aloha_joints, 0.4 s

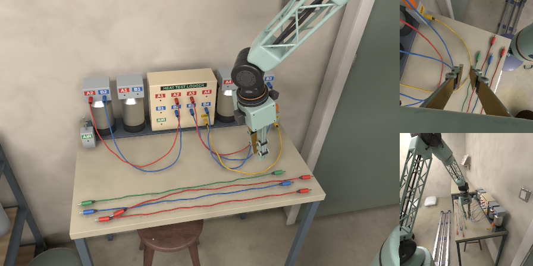R joints 47 26 122 -20 42 139, 363 -465 92, -26 -6 -96, -17 98 -1, 24. Torso joints 15. Base. Camera 772 299 847, -20 -75 -63, -97 22 4
[0.815, 0.446, 2.126, -0.344, 0.740, 2.429, 0.13, 0.015, 0.000, 0.000, 0.000]

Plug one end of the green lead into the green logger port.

[0.888, 0.429, 2.258, -0.362, 0.659, 2.552, 0.13, 0.015, 0.000, 0.000, 0.000]
